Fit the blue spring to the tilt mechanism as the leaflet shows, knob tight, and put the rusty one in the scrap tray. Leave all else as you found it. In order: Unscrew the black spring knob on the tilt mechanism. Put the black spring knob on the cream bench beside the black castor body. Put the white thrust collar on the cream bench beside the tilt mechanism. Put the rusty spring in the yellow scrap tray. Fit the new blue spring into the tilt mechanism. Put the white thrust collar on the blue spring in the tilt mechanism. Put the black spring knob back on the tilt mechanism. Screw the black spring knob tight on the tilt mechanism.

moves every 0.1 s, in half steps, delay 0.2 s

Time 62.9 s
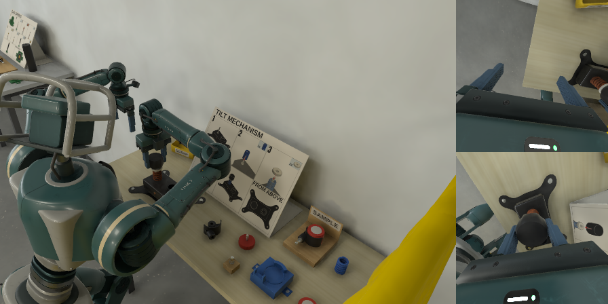C535 R440701510500600500579500561054e494657458 L403692559500600500570500429110e334663543

hold
hold
R500500500500508500500
R500500500500546500500
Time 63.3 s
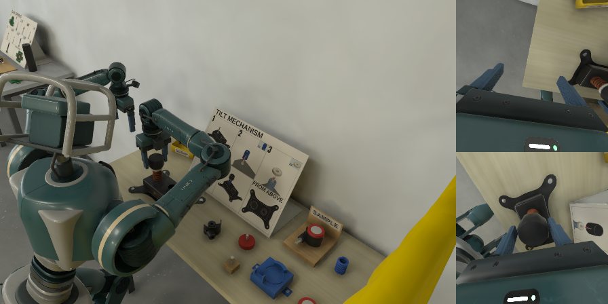C535 R440701510500600500579500561063e494657458 L403692559500600500570500429110e334663543

R500502500500588500500
R500502500500610500500
R500502500500614500500
R500502500500616500500e498478495
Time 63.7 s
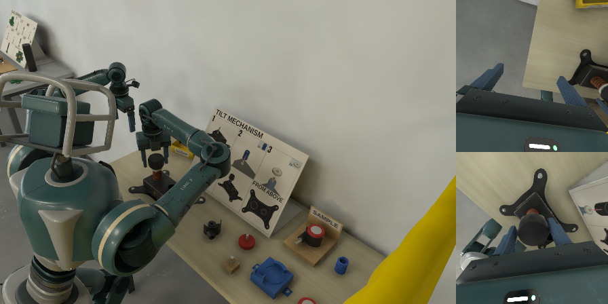C535 R440701510500600500597500523063e494656458 L403692559500600500570500429110e334663543

R502500501500616500500
R500500500500614500500
R500500500500616500500
R500502500502614501500
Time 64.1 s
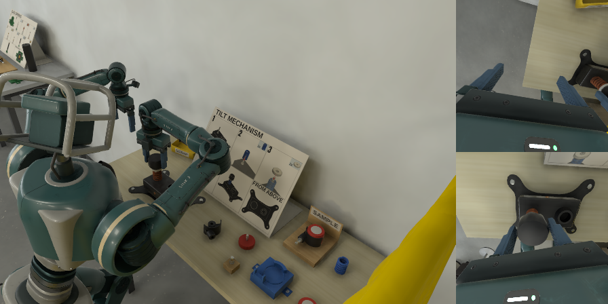C535 R441702510501600500576499435063e494651457 L403692559500600500570500429110e334663543

R500500500502614501500e496476492
R500500500499614502500
R500500500500614500500
R500500500500614500500
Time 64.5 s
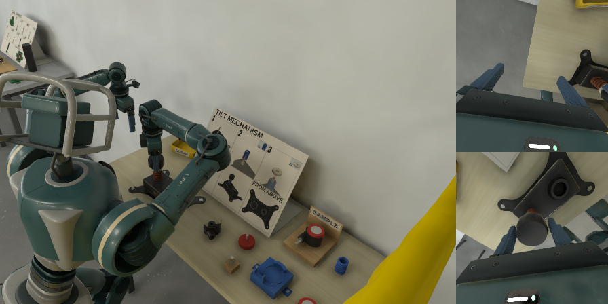C535 R440702510500600500502500400063e493647456 L403692559500600500570500429110e334663543

R500498500500616500500e492472493
R500500500502616501500
R500500500500614500500
R501500498500614500500
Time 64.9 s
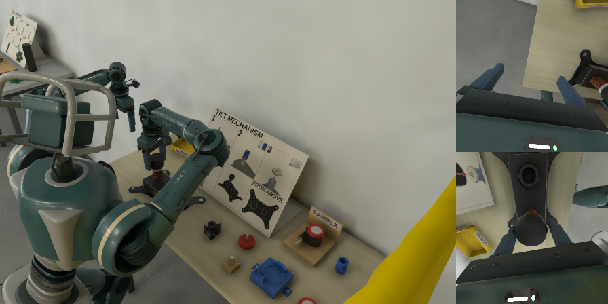C535 R440702510500600500435500424063e491644455 L403692559500600500570500429110e334663543

R500498500500614500500e485468490
R500500500500616500500
R500500500500616500500
R500500500500614500500
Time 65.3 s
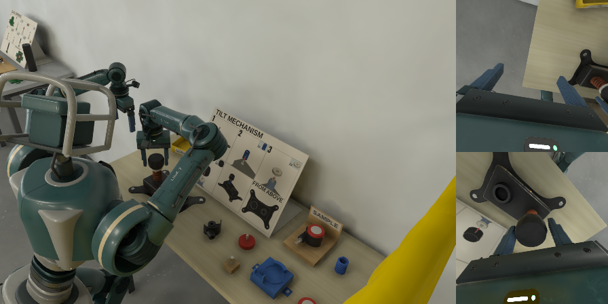C535 R440702510500600500400500508063e488636453 L403692559500600500570500429110e334663543

R500500500500614500500
R500498500500614500500e474466490
R502498501500614500500
R500500500500614500500
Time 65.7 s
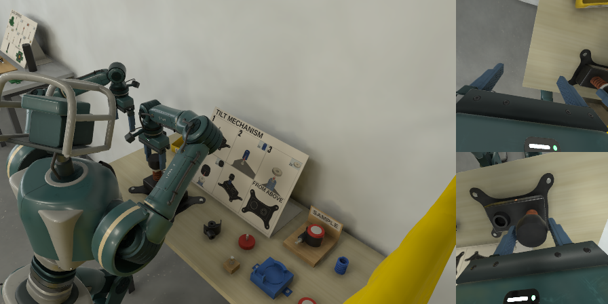C535 R440702510500600500440500580063e484630451 L403692559500600500570500429110e334663543

R500500500500614500500
R500500500500614500500
R500498500500608500500
R500498500500570500500
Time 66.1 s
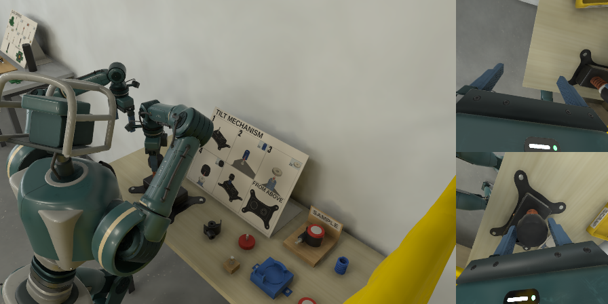C535 R440702510500600500518500598063e477623449 L403692559500600500570500429110e334663543

hold
hold
R500500500500500500460
R500500500500500500460
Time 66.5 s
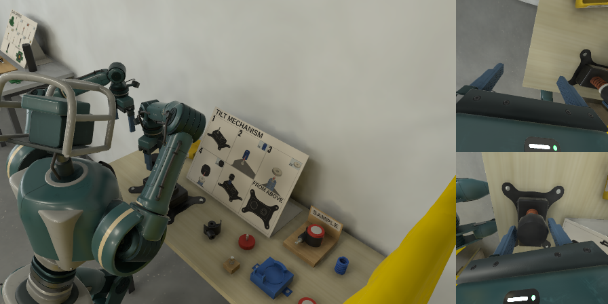C535 R440702510500600500547500588063e475621448 L403692559500600500570500429110e334663543

R500500500500498500460
R501502498500498500460
R501500498500492500490
R500500500500454500490
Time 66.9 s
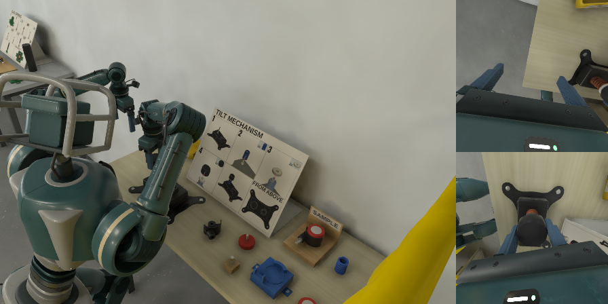C535 R440702510500600500547500588052e475621448 L403692559500600500570500429110e334663543

R500500500500412500490
R500500500500390500500
R500498500501386498500
R500498500501386498500
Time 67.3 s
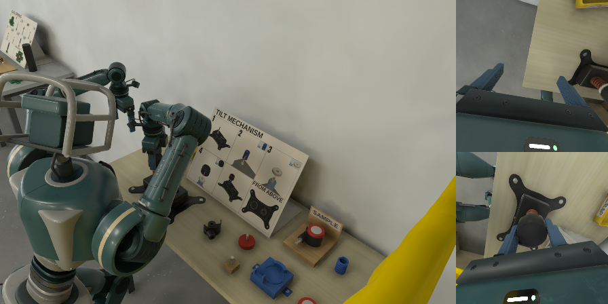C535 R440702510500600500506500600052e478624449 L403692559500600500570500429110e334663543

R500498500500386500500
R500498500500386500500e522528508
R500498500500386500500
R498500499500384500500
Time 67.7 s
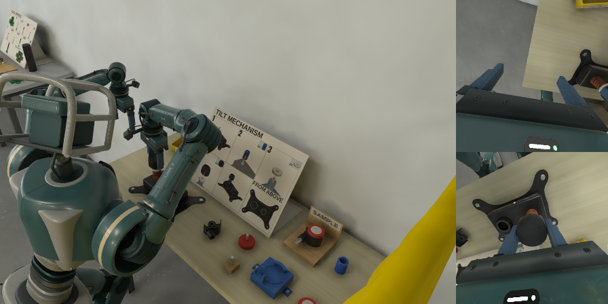C535 R441701510500600500423500564052e486632451 L403692559500600500570500429110e334663543

R500500500500384500500
R498500499500386500500
R497500501500386500500
R500500500500386500500e510524508
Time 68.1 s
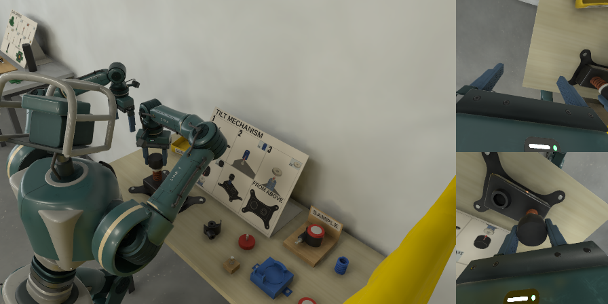C535 R440701510500600500401500485052e490638453 L403692559500600500570500429110e334663543

R498500499500384500500
R498500499500384500500
R498500499498386499500
R498500499498386499500
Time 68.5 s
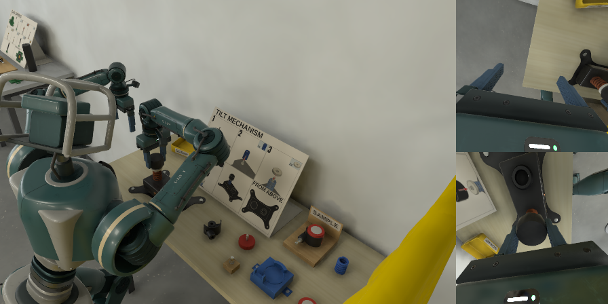C535 R441701510500600501436501423051e491642454 L403692559500600500570500429110e334663543

R498500499498384499500
R498500499499386502500
R498500499499386502500e505518504
R498500499500386500500
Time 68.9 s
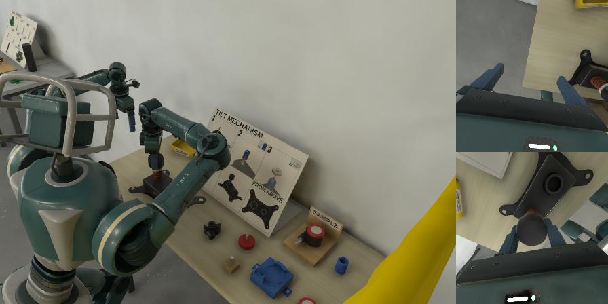C535 R441701510500600500525500403051e493649456 L403692559500600500570500429110e334663543

R498498499500384500500
R498498499498384499500
R498500499498386499500
R498500499500386500500
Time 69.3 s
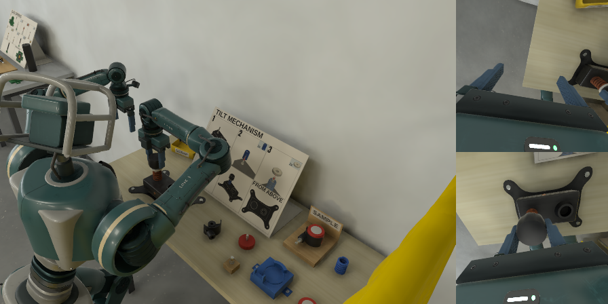C535 R441701510500600500583500445051e494652457 L403692559500600500570500429110e334663543

R498500499499386502500
R496500499499384502500
R496500499500392500500
R496500499500432500500
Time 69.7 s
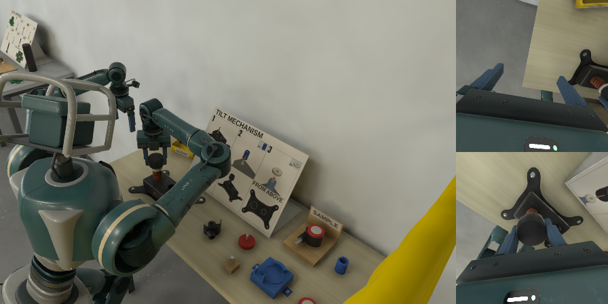C535 R441701510500600500594500535051e494657458 L403692559500600500570500429110e334663543

R496500500500474500500
hold
hold
R499482497
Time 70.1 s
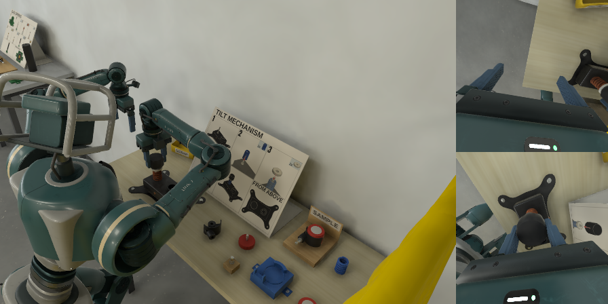C535 R441701510501600500579500562051e494658459 L403692559500600500570500429110e334663543

R500466496
R508464490
R516472485
R513484488
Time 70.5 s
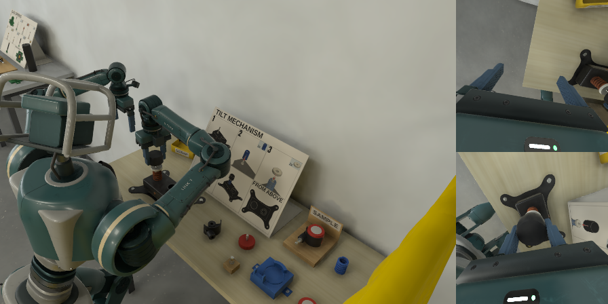C535 R441696509500600500579500562051e495656458 L402692559500600500570500429110e334663543

hold
R500500500498500499500
hold
hold
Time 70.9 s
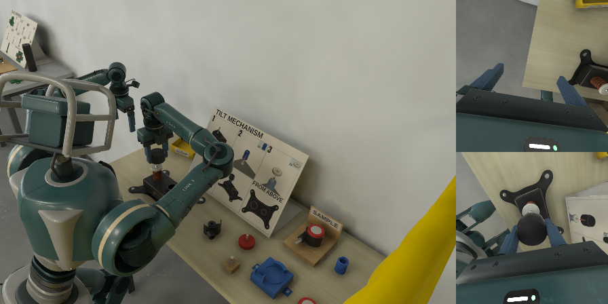C535 R443694507500600500579500561051e496655456 L403692559500600500570500429110e334663543

R513500483500504500500 L512502485500500500497
R528500466500510500500e535494468 L525502469500500500488
R550498442500516500500 L541504447
R562498425500520500500 L553504432500500500489
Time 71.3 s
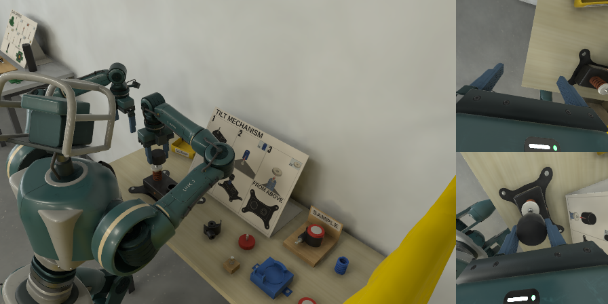C535 R445694504500600500581500559051e499655453 L405693556500600500570500429101e335663543

R570500415499522502500 L562506421
R572500411497524501500 L563506417500500500491e558484511
R572498411498524499500 L563508417e563480509
R571500413498524499500 L562506419498500499491
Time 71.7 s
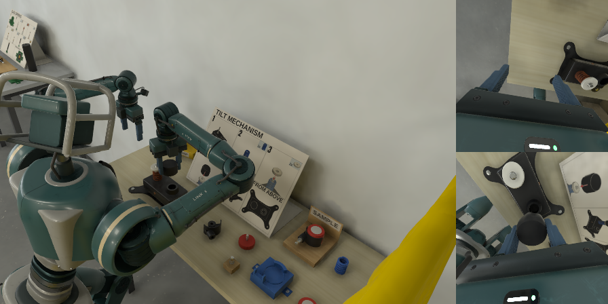C535 R459694487500600500589500545051e513656437 L417694540500600500570500429082e346661546

R570516415498524499500 L565506418
R563536423498520499500e538526399 L565506418500500500492
R544568446500514500500e525534422 L562506421
R524594470500508500500 L555506427500500500497
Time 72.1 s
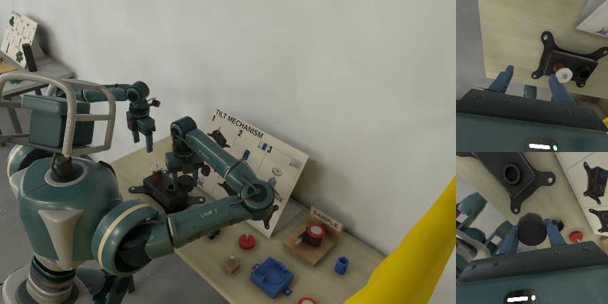C535 R474697469500600500595500530051e523660415 L430695523500600500570500429065e362658547

R509608488 L544506446
R501604496 L531504463
R498586499 L513502482
R500562500
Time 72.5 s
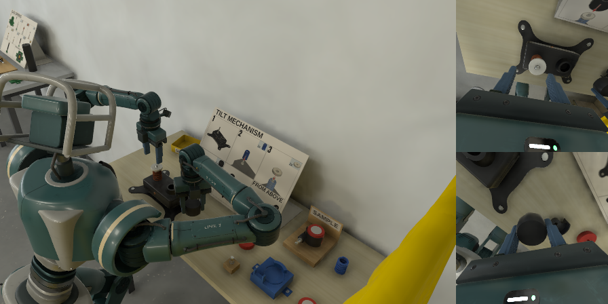C535 R477716466500600500596500526051e525668409 L439696511499600501570501429062e373656545

R500540500 L500500500
R500526500
hold
R500504500
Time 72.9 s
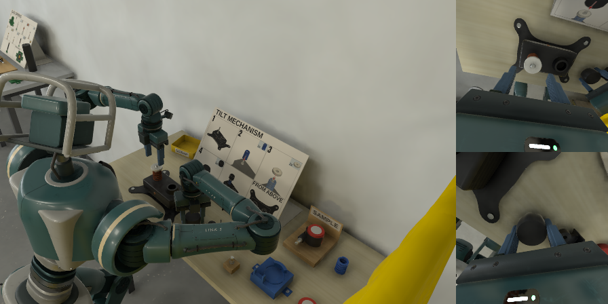C535 R477728466500600500596500526051e526675409 L440696510500600500570501429062e376656545

hold
hold
L501512503500500500497
L503524503500500500495
L503532503
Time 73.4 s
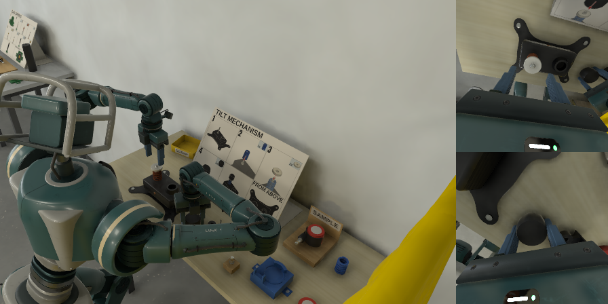C535 R477729466500600500596500526051e526676408 L440697510500600500570500429059e376656545

L503532503e497510503
L501530503
L500524500
L501514498
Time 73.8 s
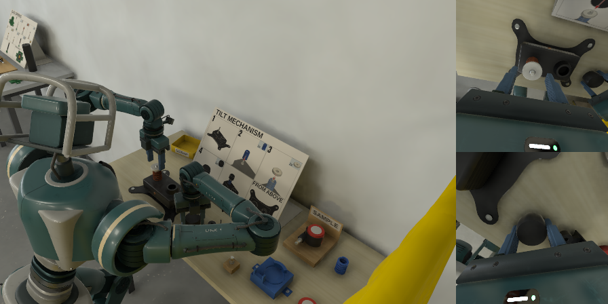C535 R477729466500600500596500526051e526676408 L441704510500600500570500429057e376659545

L500504500
hold
L500500500500500500460
L500500500500500500460
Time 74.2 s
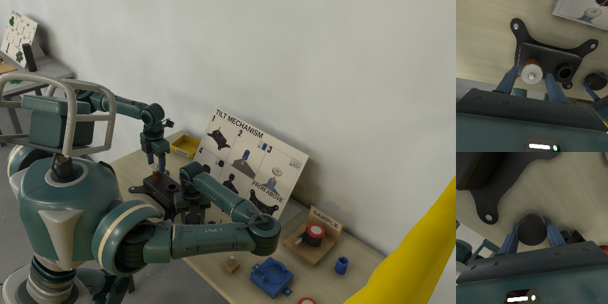C535 R477729466500600500596500526051e526676408 L441706510500600500570501429057e376659546

L500500500500500500460
L500500500498500499460
L500500500498500499490
L500500500500500500490
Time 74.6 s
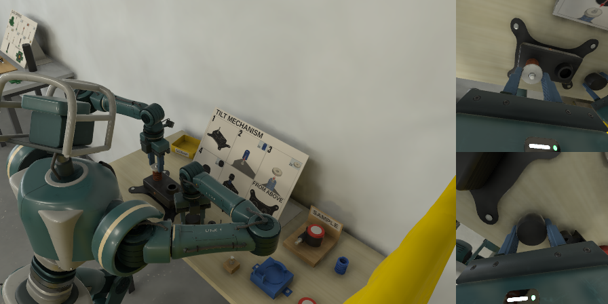C535 R477729466500600500596500526051e526676408 L441706510500600500570500429041e376660546

L500500500500500500490
hold
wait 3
L500476500
L499454502
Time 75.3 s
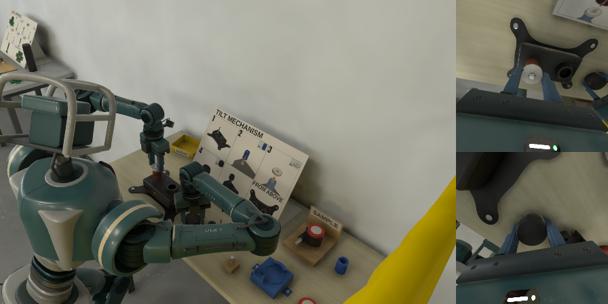C535 R477729466500600500596500526051e526676408 L441706510500600499570500429041e375660546

L490448509
L482458515
L483474511
hold
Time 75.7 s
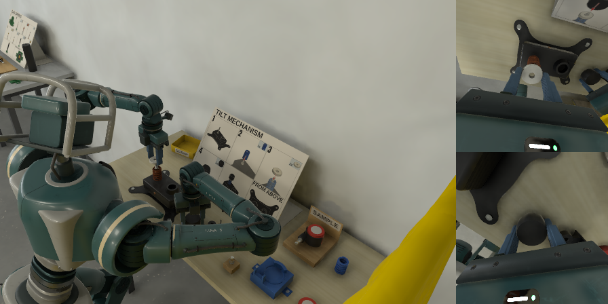C535 R477729466500600500596500526051e526676408 L439696512500600500570500429041e373656545

hold
hold
hold
L485500511
L465500525
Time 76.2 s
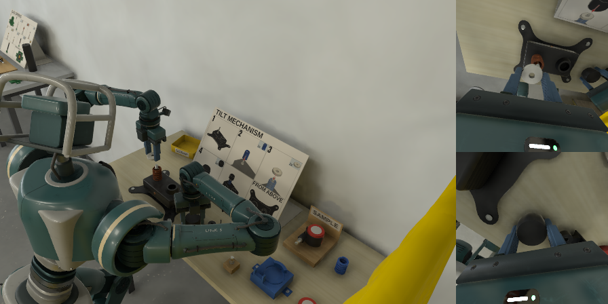C535 R477729466500600500596500526051e526676408 L438695512500600500570500429041e372656545

L438500541
L422504550e404512505
L416520554
L422540550
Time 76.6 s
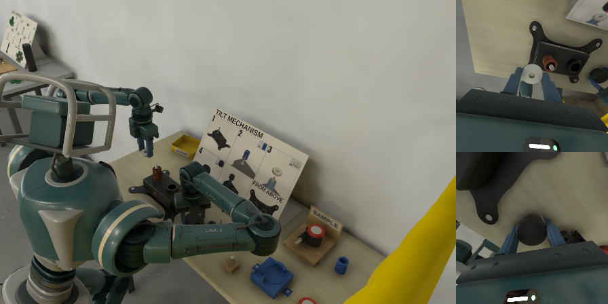C535 R477729466500600500596500526051e526676408 L427695520500600499570499429041e358658547

L444570535
L471594521502500501500
L488606508
L496602500
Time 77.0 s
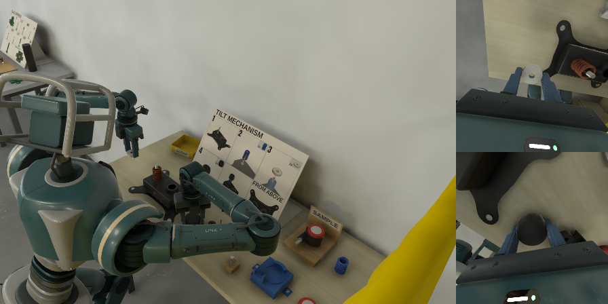C535 R477729466500600500596500526051e526676408 L415709528500600500570500429041e343666546

L498582499
L500560500e498516499
L500540500
L500524500
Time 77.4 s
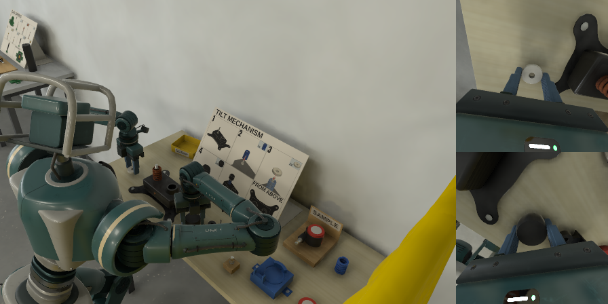C535 R477729466500600500596500526051e526676408 L414727528500600500570500429041e342673546

L501512498
hold
hold
hold
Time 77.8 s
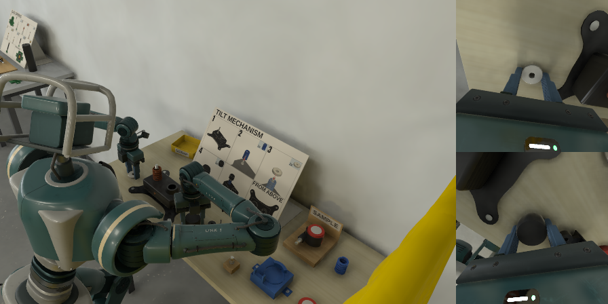C535 R477729466500600500596500526051e526676408 L414730528500600500570500429041e342674546

R500500500500500500515 L500500500500500500515
hold
hold
hold
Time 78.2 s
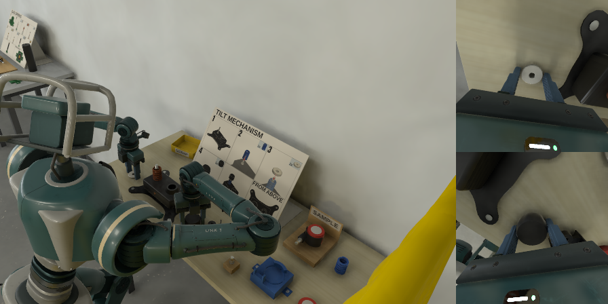C535 R477729466500600500596500526064e526676408 L414730528500600500570500429055e342674546

R500490500 L499490502
R500470500 L499472502
R500444500e499466502 L500444500e500492500
R500420500e501474503 L502418501e503468499
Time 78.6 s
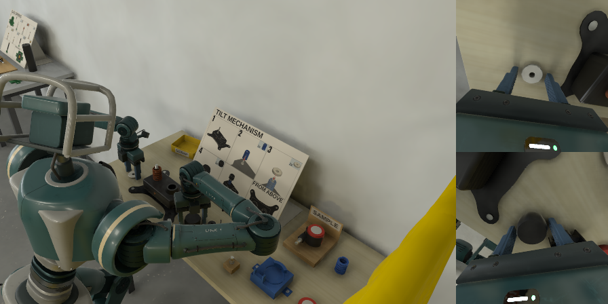C535 R477727466500600500596500526066e526675408 L414728528500600500570500429056e342673546

R515412495500508500500e500456487 L505402498e511454500
R539424481499522502500 L511394493e519450501
R566448467500538500500 L528406483
R584478457498550499500 L553428466
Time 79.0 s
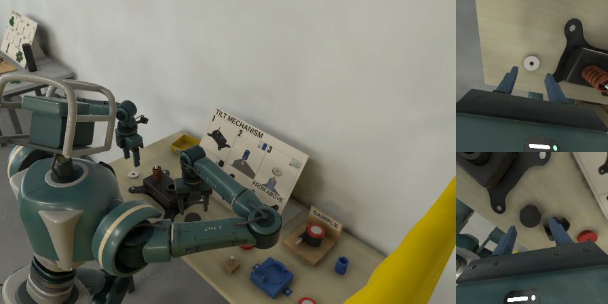C535 R479711465500600500597500523066e526669408 L415711528500600500570500429056e342668546

R595496452498556499500 L576456452
R598502449500558500500 L586482442
R598502449500558500500 L586502442500500500503
R597500451498558499500 L577520448
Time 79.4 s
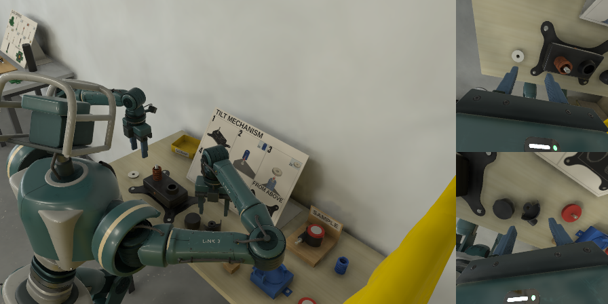C535 R499707454500600500598500481066e525668385 L429698518500600500570500429056e362658547

R597500451499558497500 L555542463500500500496e562506493
R596500448499556497500 L526564482e525522501
R596500448498556499500 L506568496499500497497e502532505
R595500450500558500500 L499554502e493528506
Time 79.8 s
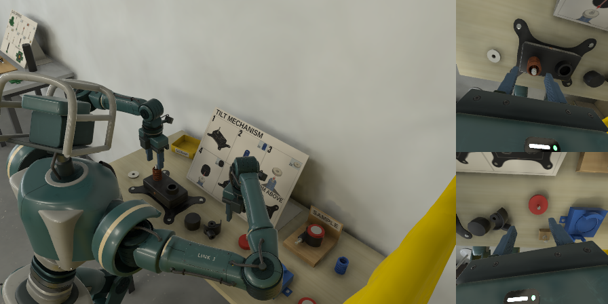C535 R517707445500600500584500446066e522670373 L441703510499600500570501429053e375658545

R597500451501558498500 L499532502501500498460
R598500449499558497500 L498514499500500500460
R597500451499556497500 L498504499500500500460
R597500453499556497500 L499500502500500500467
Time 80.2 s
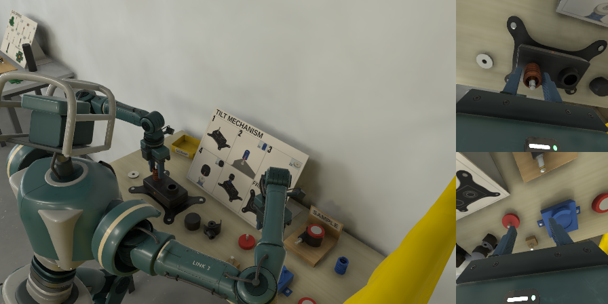C535 R537707434499600500555501416066e519671364 L441713510500600500570500429037e375663546

R600500456499558497503
R601500463499558497500
R604500473501558498497e515490535 L500500500
R607500482501558498500
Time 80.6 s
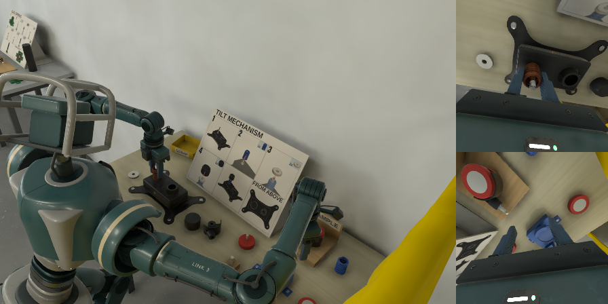C535 R561707423500600500510500401069e519671364 L441713510500600500570500429033e375664546

R606500491499558497497
R605502499499556497500
R584508504499548497500
R552520504499538497500
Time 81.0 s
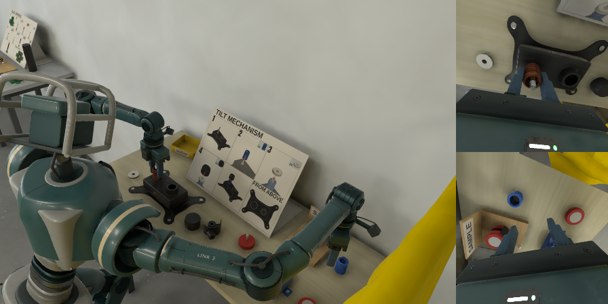C535 R583707420499600500468500405060e524669378 L441713510500600500570500429033e375664546

R523522502499524497500
R509512504
hold
hold
